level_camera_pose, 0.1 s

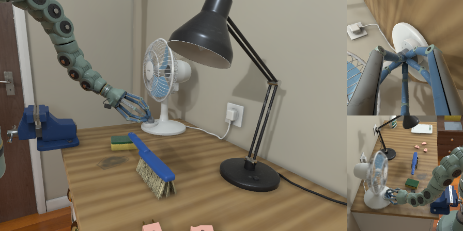R -104 261 928, 86 52 1, -17 27 95, 6, tips 0 -4 188, 11 -4 190, 5 7 188, -9 13 192, -11 -4 190. Camera 320, 2 26 97, 100 -6 0
R474565482586552501483527595006t500500500i500500500m500500500r500500500l500500500

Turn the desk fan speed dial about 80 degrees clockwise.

R475566482586551501483526595000i491503498m499498499r506491496l508502497
